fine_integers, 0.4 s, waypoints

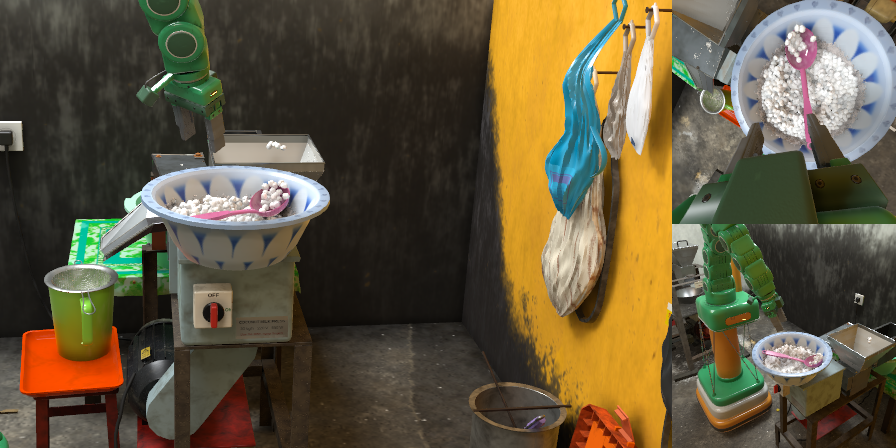R 576 57 922, 18 34 -92, 69 -71 -12, 60. Camera 479 -1682 1398, 18 92 -34, 98 -18 5
57553,5702,92163,-26565,-10492,-4315,5964

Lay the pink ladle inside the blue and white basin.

done
